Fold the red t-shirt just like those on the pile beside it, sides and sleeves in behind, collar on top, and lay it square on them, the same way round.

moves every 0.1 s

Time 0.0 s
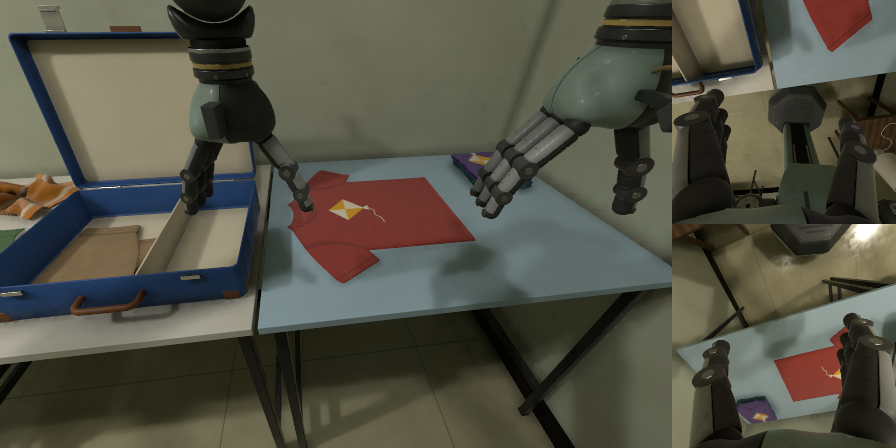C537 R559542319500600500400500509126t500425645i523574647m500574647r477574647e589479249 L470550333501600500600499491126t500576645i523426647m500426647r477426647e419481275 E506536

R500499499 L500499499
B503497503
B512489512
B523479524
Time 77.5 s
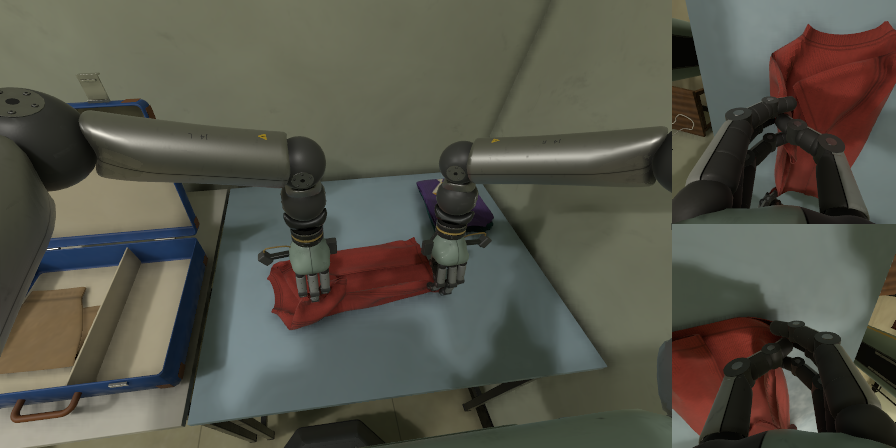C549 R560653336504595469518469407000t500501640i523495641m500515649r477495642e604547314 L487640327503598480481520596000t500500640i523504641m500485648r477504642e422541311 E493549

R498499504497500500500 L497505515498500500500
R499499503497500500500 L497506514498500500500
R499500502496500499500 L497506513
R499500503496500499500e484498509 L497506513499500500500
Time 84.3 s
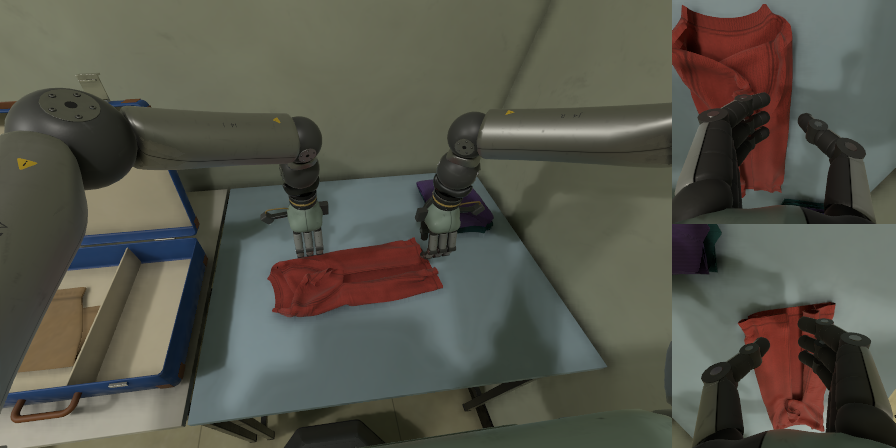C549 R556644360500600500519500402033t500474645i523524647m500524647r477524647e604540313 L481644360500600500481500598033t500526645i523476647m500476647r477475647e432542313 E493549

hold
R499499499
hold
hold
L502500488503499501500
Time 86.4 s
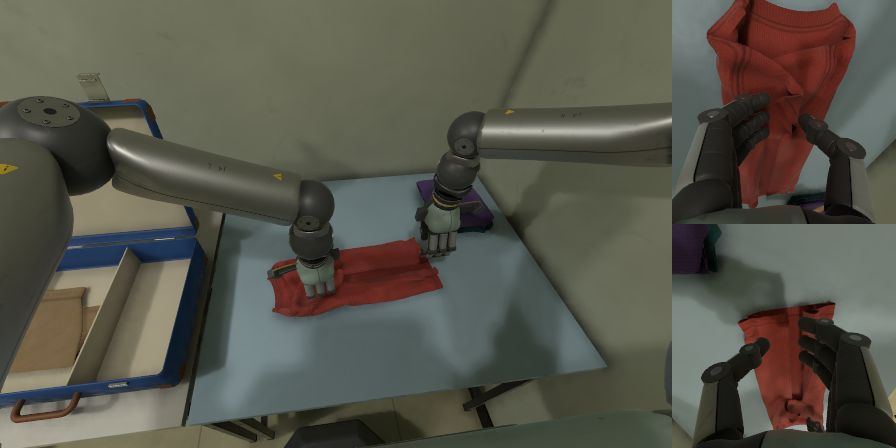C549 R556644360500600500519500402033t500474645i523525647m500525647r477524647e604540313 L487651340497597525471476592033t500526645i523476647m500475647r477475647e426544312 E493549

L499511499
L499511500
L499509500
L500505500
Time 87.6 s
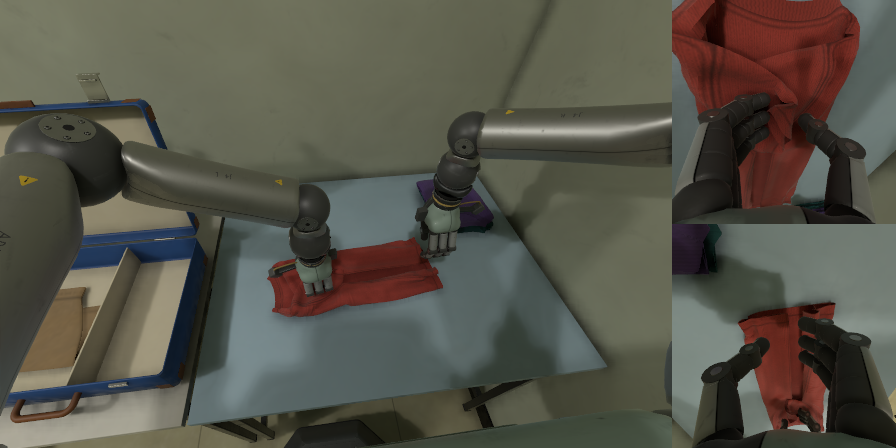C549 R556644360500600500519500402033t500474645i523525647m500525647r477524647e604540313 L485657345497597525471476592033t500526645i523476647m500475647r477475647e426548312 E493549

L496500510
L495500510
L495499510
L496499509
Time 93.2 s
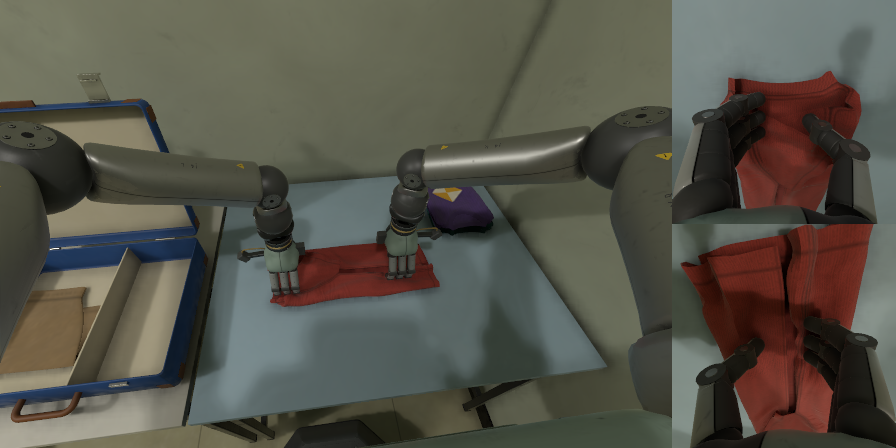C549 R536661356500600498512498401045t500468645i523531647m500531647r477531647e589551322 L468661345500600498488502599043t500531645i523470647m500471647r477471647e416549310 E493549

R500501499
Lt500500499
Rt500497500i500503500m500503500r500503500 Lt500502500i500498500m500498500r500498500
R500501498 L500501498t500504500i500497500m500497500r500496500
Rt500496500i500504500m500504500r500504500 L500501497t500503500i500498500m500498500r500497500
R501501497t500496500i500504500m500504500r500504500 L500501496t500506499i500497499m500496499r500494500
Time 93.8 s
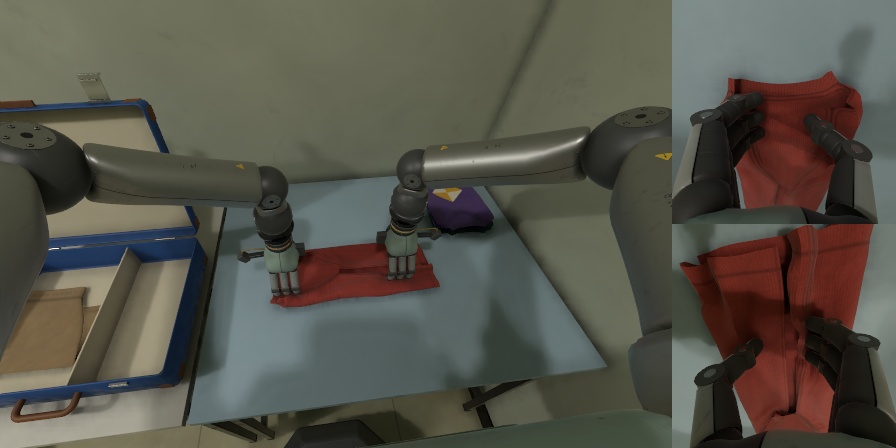C549 R536661356500600498512498401049t500466645i523533647m500533646r477533647e589551322 L468661345500600498487502599046t500533645i523468647m500469647r477470646e416549310 E493549

Rt500495500i500504500m500504500r500505500 Lt500505500i500498500m500498500
R500500497t500494500i500504500m500504500r500505500 L500500497t500507500i500496500m500496500r500491501
R500500497t500494500i500504500m500505500r500505500 L500500496i500498500
R500500497r500504500 Lt500508500i500496500m500496500r500490501
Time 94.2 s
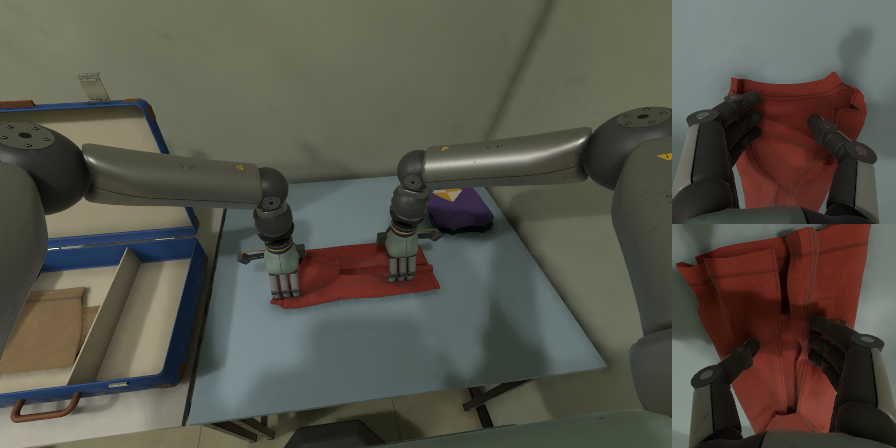C549 R536661355500600498512498401057t500462644i523537647m500537646r477537646e589551322 L468661344500600498487502599055t500538644i523465647m500465647r477465646e415549310 E493549

Rt500494501i500504500m500505501r500505500 L500500497t500506500
R501500497 L500500496t500508500i500496500m500496500r500490500
Rt500494500i500504500m500504500r500504500 L499500496
R500500498r500503500 L499500497t500507500i500496500m500496500r500492500
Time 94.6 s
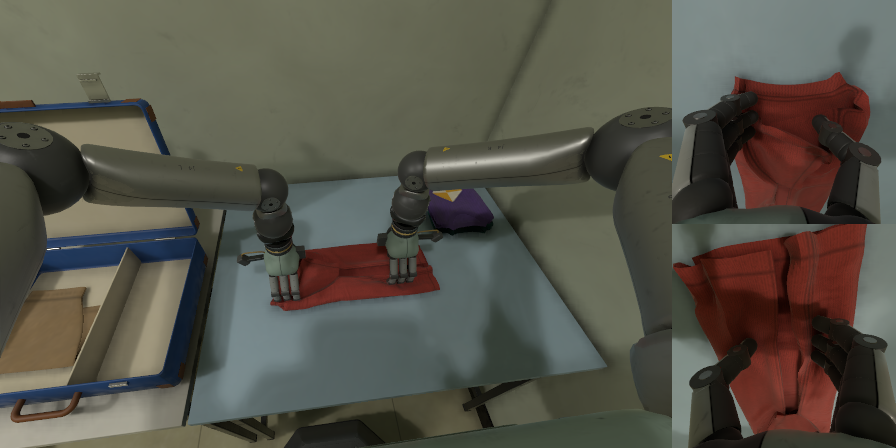C549 R536661354500600498512498401065t500458645i523540646m500541647r477540646e590551322 L468661343500600498488502599064t500543644i523462647m500462647r477457646e415549310 E493549

R500501498t500495500m500503500r500504500 L500500497t500507500i500496500m500496500
R500500497m500502500r500503500e497498501 L500500497t500507501i500496500m500496500r500495500
Rt500495500i500503500m500503500r500504500 L500500497t500507501i500496500m500496500r500495500e502497501
R500500498t500496500r500503500 L499500497i500496500m500496500e501497501
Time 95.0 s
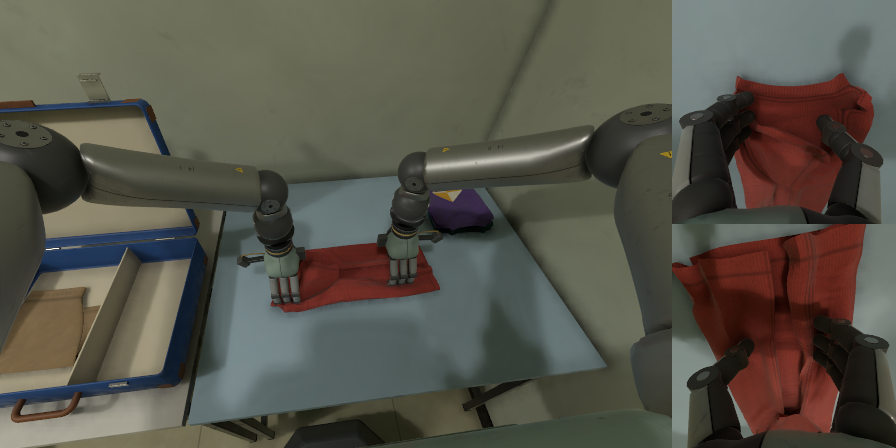C549 R536662354500600498512498401070t500455645i523542646m500543647r477543646e590550322 L468662342500600498487502599074t500549645i523458647m500458647r477452647e415549310 E493549

R500501498t500496500m500503500r500503500 L500500497t500506500i500495500m500495500r500495500
R500500497i500501500 L500500497
Rm500501500 L500500497t500504500i500496500m500497500
R500500498m500501500 Lm500498500
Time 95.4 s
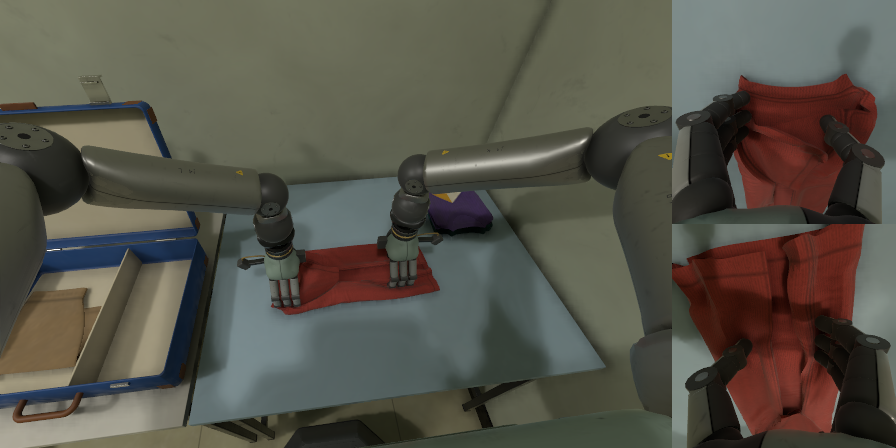C549 R536663353500600498512498401073t500453645i523543646m500544647r477544646e590550322 L468662341500600498487502599081t500553645i523454647m500454647r477449647e415549310 E493549

R500500498t500504500i500498500m500498500r500498500 L500500498t500502500r500499500
Rt500508500i500496500m500496500r500496500 Lt500501500i500499500r500500499
Rt500510500i500495500m500496500r500495500 Lt500500499r500498500
Rt500508500m500496500 Lt500494500i500502500m500502500r500501500
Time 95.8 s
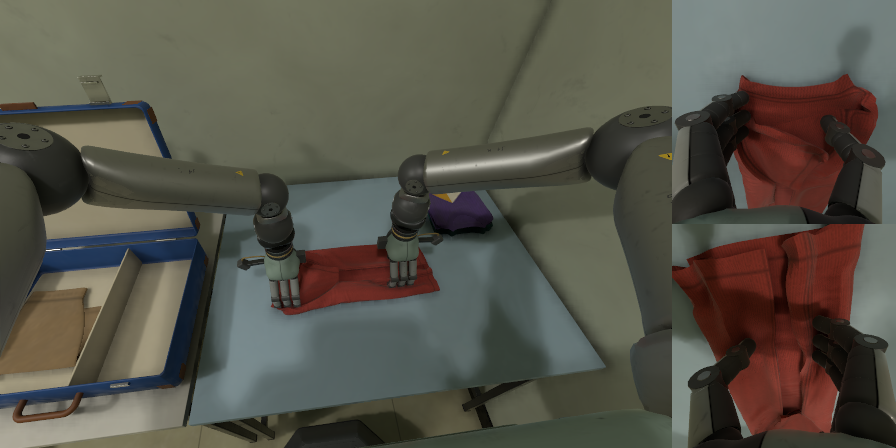C549 R536663353500600498512498401065t500458645i523540646m500541647r477541646e590550322 L468662341500600498487502599082t500553645i523453647m500453647r477449646e415549310 E493549

Rt500505500i500497500m500497500r500496500 Lt500490500i500504500m500504500r500503501
Ri500497500m500497500 Lr500504500
Rm500497500r500497500
Lm500502500r500503500
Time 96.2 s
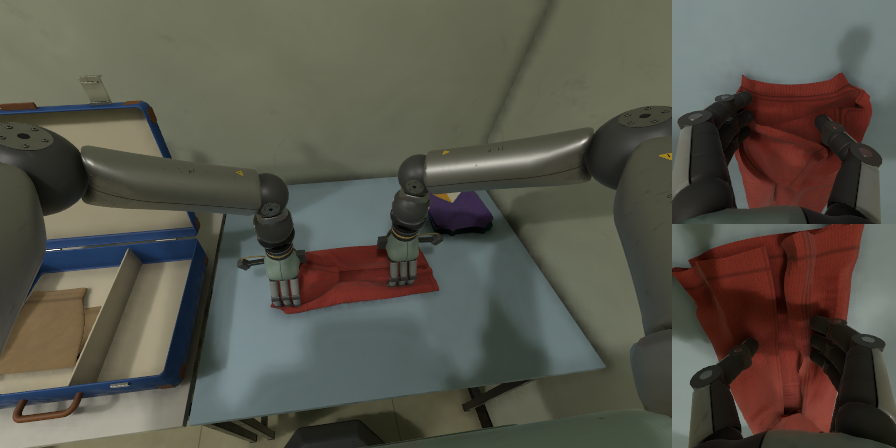C549 R536662353500600498512498401060t500460645i523537646m500538647r477538646e590550322 L468662341500600498487502599071t500545645i523456647m500457647r477452646e415549310 E493549

Ri500498500
Lt500499500
Rt500501500 Lt500498500i500502500m500502500r500502500
Lt500499500
R500500498t500501500i500501500m500499500 L499500498i500501500m500501500r500501500
Rt500497500i500504500m500503500r500503500 Lt500502500i500497500m500497500r500499500
R500500497 L500500497t500503500i500496500m500496500r500499500
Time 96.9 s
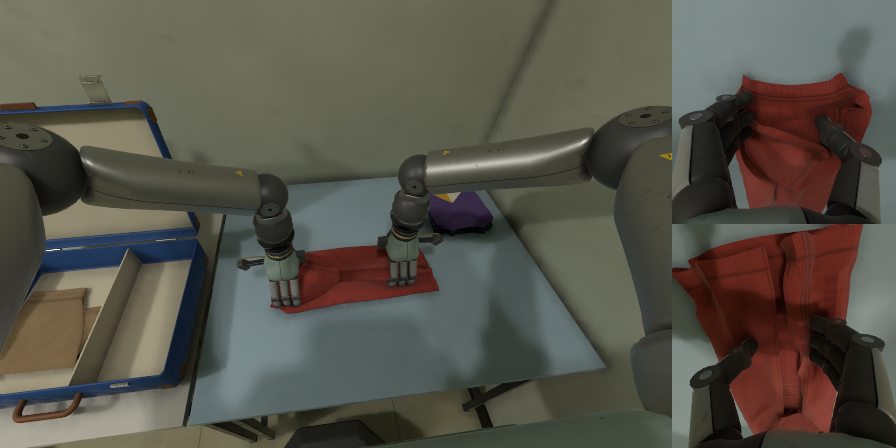C549 R536662353500600498512498401061t500460645i523538646m500538647r477539646e590550321 L468662340500600498488502599071t500546645i523457647m500457647r477453646e415549310 E493549

Rt500494500i500508500m500507500r500507500 L500500497t500507500i500492500m500492500r500496500
R500500497t500497500i500503500m500503500r500503500 L500500497t500503500i500497500m500496500r500499500
R500500497t500494500i500506500m500506500r500506500 Lt500506500i500495500m500495500r500496500
R500500497t500496500i500503500m500503500r500503501 L500500498t500504500i500498500m500498500r500498500
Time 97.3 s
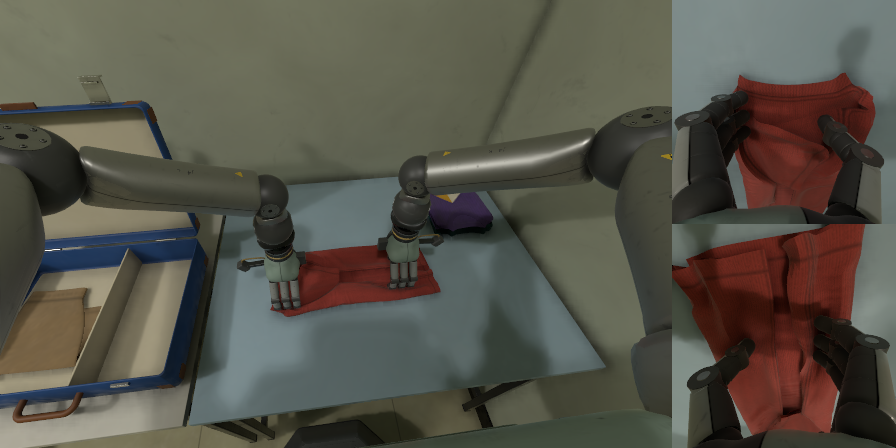C549 R536663352500600498512498401070t500456645i523543646m500543647r477543646e590550321 L468663340500600498488502599081t500550645i523451647m500451647r477451646e415549310 E493549

Rt500493500i500507500m500507500r500507501 L500500497t500508500i500495500m500495500r500494500
R500500498t500492500i500508500m500507500r500507500 Lt500507500m500495500r500494500
Rt500492500i500508500 Lt500507500r500494500
R500496499t500493500m500505500r500505500 L499496499
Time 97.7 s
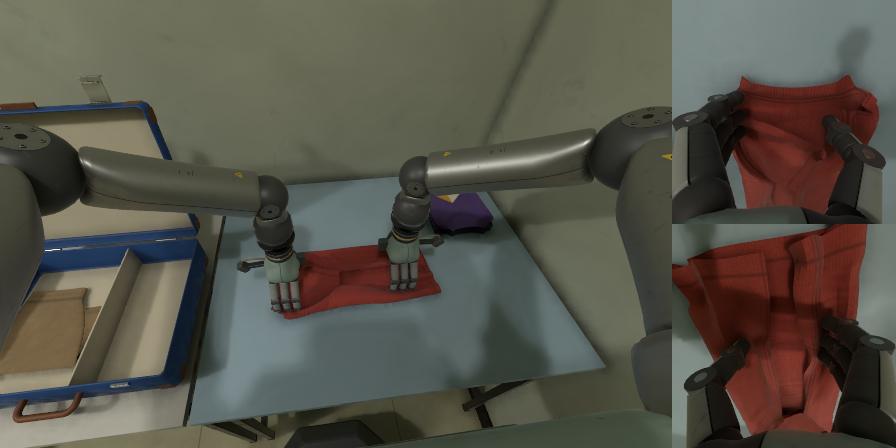C549 R537662351500600498512498401082t500450645i523550647m500550647r477549647e590550321 L468662339500600498488502599091t500556645i523448647m500447647r477445647e414549310 E493549

R501490499m500503500 L499490499
R502485499t500497500i500499500m500499500r500501500 L499485499r500500499
R504483499t500505500r500498500 L498483498t500499500r500502500
R506482500t500511500i500496500m500496500r500496500 L496483498t500497500
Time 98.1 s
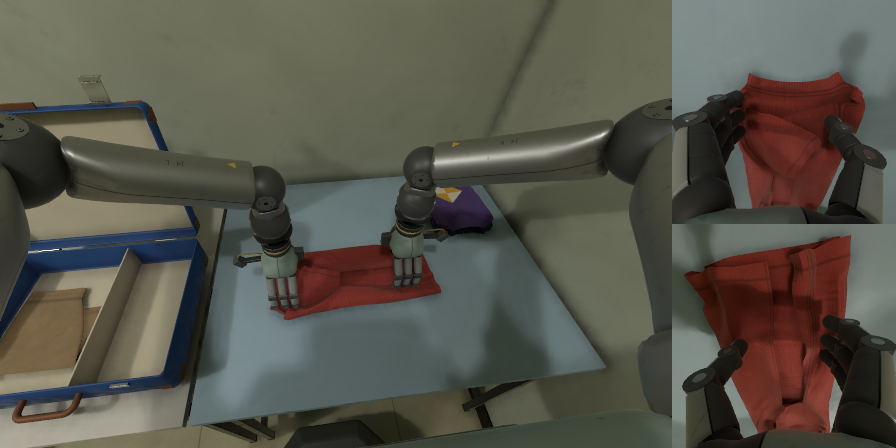C549 R538656352500600498512498401084t500449645i523551647m500550647r477550647e593547320 L468656339500600498488502599093t500558645i523447647m500447647r477445646e413546309 E493549

R507483500t500515500i500494500m500494500r500493500 L495483499
R509484500t500499500i500499500m500499500r500499500 L495484499
R510484500t500497500i500499500m500499500r500499500 L495484499
R513483500t500493500i500501500m500501500r500502500 L493484498
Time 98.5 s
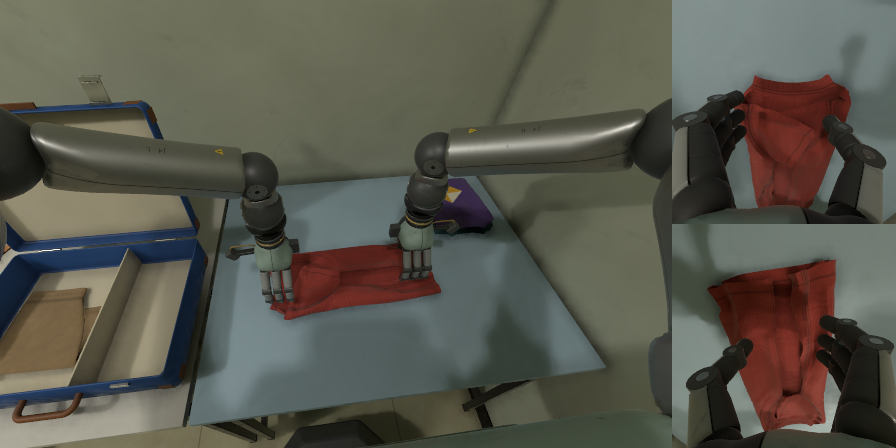C549 R543649352500600498512498401076t500453645i523548647m500547647r477547647e597543318 L466649339500600498488502599091t500556645i523447647m500446647r477446647e410541307 E493549

R515483501m500501500 L492484498
R511487500t500498500 L494487498
hold
L499498499
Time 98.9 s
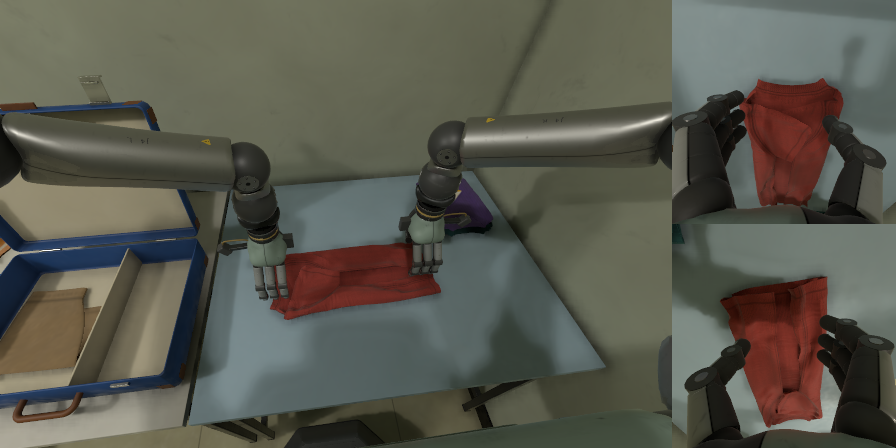C549 R546645353500600498512498401079t500450645i523548647m500548647r477548647e601541315 L463645338500600498487502599091t500556645i523447647m500446647r477446647e407538306 E493549

hold
R500499499
R501499499500498500500t500501500i500499500m500499500r500499500 L498499498
R501499500500495500500 L496498495
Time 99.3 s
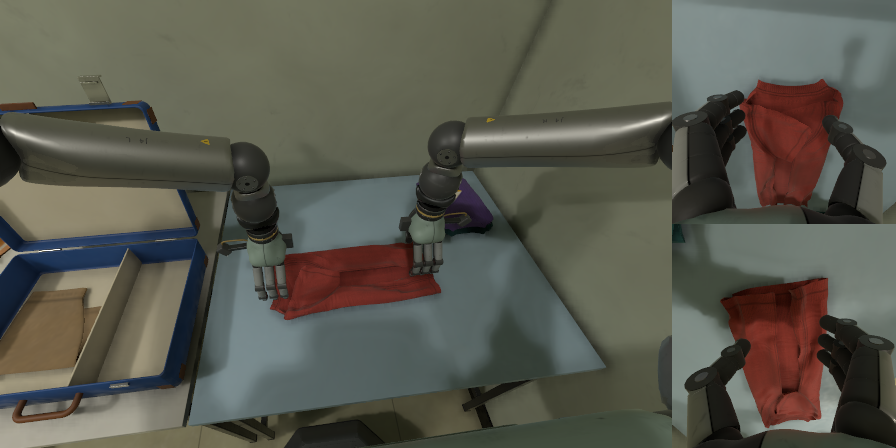C549 R547645352500600498515498401079t500451645i523548647m500548647r477548647e601541315 L463645338500600498487502599091t500556645i523447647m500446647r477446647e407538306 E493549

R501499501500492500500r500500499 L494497494
R502499501500491500500t500504500i500498500m500498500r500498500 L493497493
R503500500500490500500t500501500r500499500 L492497492
R503500500500490500500t500501500i500499500m500499500r500499500 L492496492
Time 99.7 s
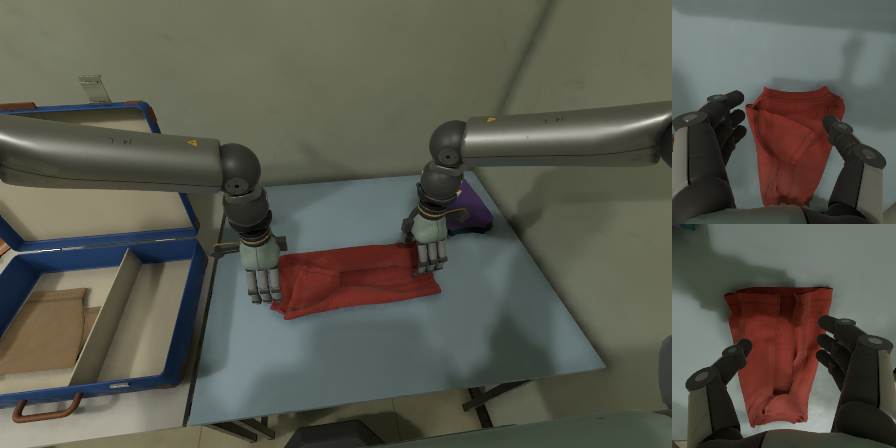C549 R548646353501600498529498404076t500452645i523546646m500546647r477547647e601540315 L460644335500600498488502599091t500556645i523447647m500446647r477446647e403538304 E493549

R502499501500489500500t500506500i500496500m500496500r500496500e495495502 L492496492
R502499501500488500500t500499500i500498500m500499500r500498500 L492496491
R502500501500488500500t500503500i500496500m500496500r500496500 L492496491
R503501500500488500500t500502500 L491496491e493495495
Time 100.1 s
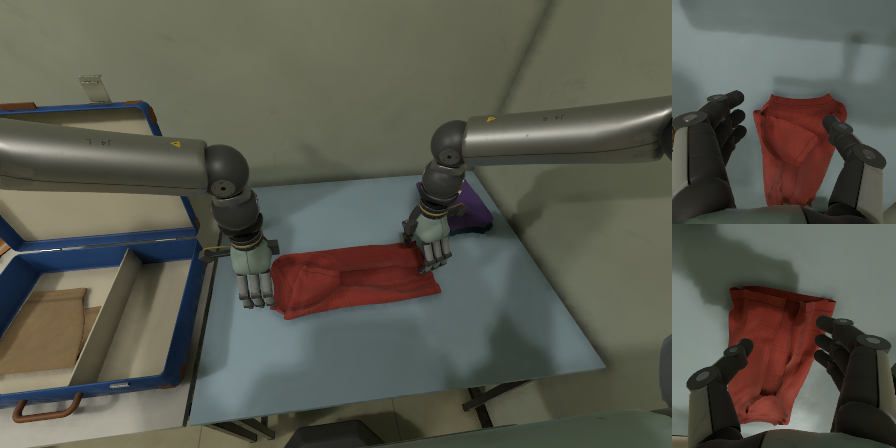C549 R549646354501600498545498411071t500454645i523543646m500544647r477544646e600539315 L457642332500600498487502599091t500556645i523447647m500446647r477446647e400536302 E493549

R503500500500488500500t500509499i500494500m500494500r500494500 L491496491
R503500501500487500500t500502500i500498500m500498500r500498500 L491496490
R502501501500486500500t500503500i500497500m500497500r500497500 L490495490
R502501501500486500500t500504500i500497500m500497500r500497500 L490495491
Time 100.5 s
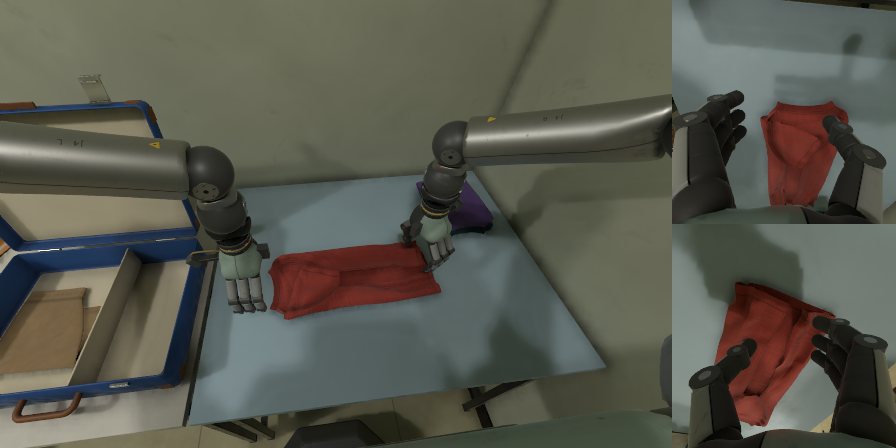C549 R550646355501600498563497422063t500459645i523540647m500540647r477540646e600538315 L453640328500600498488502599091t500556645i523447647m500446647r477446647e395534299 E493549

R503501501500486500500t500501500i500499500m500499500r500499500 L490495490
R503501501500486500500t500502500i500499500m500499500r500499500 L490496489
R503502500500486500500t500507499i500496500m500496500r500496500 L490496489
R502502500501486500500t500501500i500499500m500499500r500499500 L490495489
